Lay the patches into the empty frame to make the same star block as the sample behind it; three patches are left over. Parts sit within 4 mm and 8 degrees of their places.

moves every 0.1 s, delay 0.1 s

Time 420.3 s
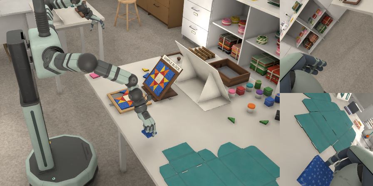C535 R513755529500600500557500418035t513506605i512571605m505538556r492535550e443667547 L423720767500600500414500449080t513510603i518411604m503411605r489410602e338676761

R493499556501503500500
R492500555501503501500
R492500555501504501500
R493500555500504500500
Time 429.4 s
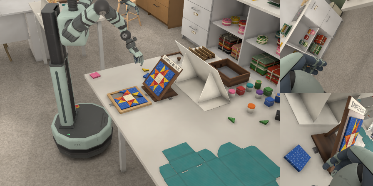C535 R501745680500600501574500432023t513515604i513564605m505536563r492534556e447647671 L486719842500600500401500483080t513510603i518411604m503411605r489410602e405676867

B535512511
B542515513
B548516514
B551517515
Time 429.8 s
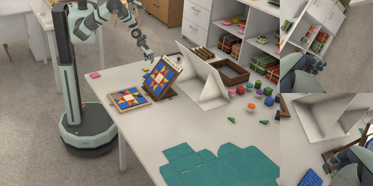C535 R519745690500600500576500435023t513515604i513564605m505536563r492534556e464647679 L500720853500600500402500479080t513510603i518411604m503411605r489410602e416676873

B554518516
B556519517
B557520517
B555519516
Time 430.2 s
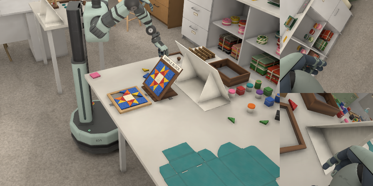C535 R545745705500600500579500439023t513515604i513564605m505536563r492534556e490647691 L518720866500600500403500475080t513510603i518411604m503411605r489410602e432676882

B552518516
B548516515
B544515513
B538513511
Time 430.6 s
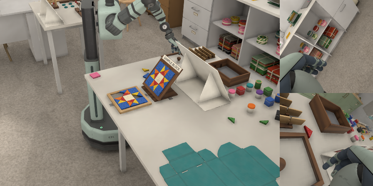C535 R571745722500600500582500443023t513515604i513564605m505536563r492534556e519646706 L535720882500600500405500470080t513510603i518411604m503411605r489410602e451676895

B531510509
B522507507
B514505504
hold
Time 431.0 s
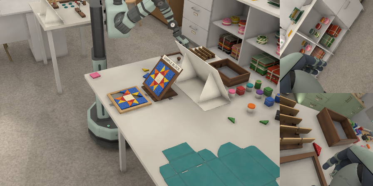C535 R582746730500600500583500444023t513515604i513564605m505536563r492534556e530646713 L543720889499600500405499468080t513510603i518411604m503411605r489410602e458676900

hold
hold
hold
hold
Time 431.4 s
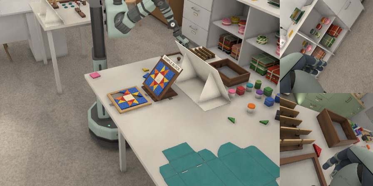C535 R581745730500600500583500444023t513515604i513564605m505536563r492534556e530647713 L542719889500600500405500468080t513510603i518411604m503411605r489410602e458676900

hold
hold
hold
hold
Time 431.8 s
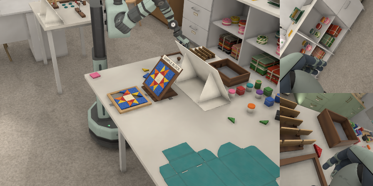C535 R581745730500600500583500444023t513515604i513564605m505536563r492534556e530647713 L543720889500600500405500468080t513510603i518411604m503411605r489410602e458676900

R507502494501506499500
R516505488502513499500
R524508484503521498500
R527510481504527496500
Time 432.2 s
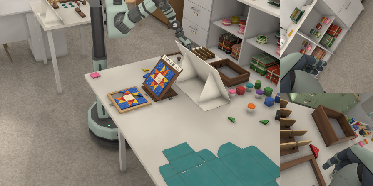C535 R586747727501600502575501434023t513515604i513564605m505536563r492534556e532648714 L543720889500600500405500468080t513510603i518411604m503411605r489410602e458676900

R528510480504531495500
R527509480503531495500
R526508482503529495500
R524508484502525495500
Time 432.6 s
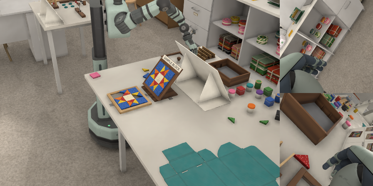C535 R600751718510599505535501406023t513515604i513564605m505536563r492534556e540661720 L543720889500600500405500468080t513510603i518411604m503411605r489410602e458676900

R519507486501519496500
R514505489500513497500
R507502494
hold
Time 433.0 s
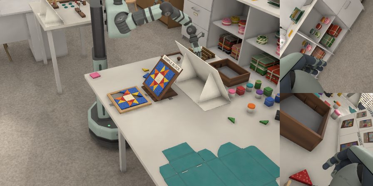C535 R607754714515599503515500401023t513515604i513564605m505536563r492534556e544668724 L543720889500600500405500468080t513510603i518411604m503411605r489410602e458676900

R499499498500500500500
hold
R499500499
hold
hold
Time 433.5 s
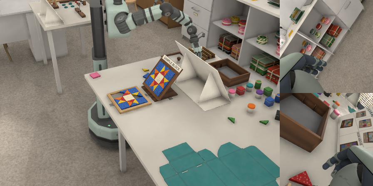C535 R607754714515599502515500401023t513515604i513564605m505536563r492534556e544669725 L543720889500600500405500468080t513510603i518411604m503411605r489410602e458676900

R502508498500502500500
R505517497500503500500
R506524496500504500500
R506525497501504500500t500502500i500498500
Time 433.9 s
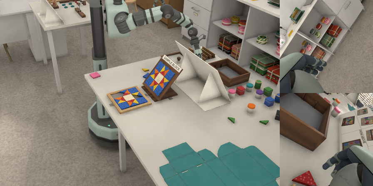C535 R609760713515599502511500401023t513515604i513564605m505536563r492534556e546675727 L543720889500600500405500468080t513510603i518411604m503411605r489410602e458676900

R503522498t500505500i500495500
R500516498t500508500i500492500
R498509499t500510500i500490500
Rt500503499i500496499m500500499r500500499
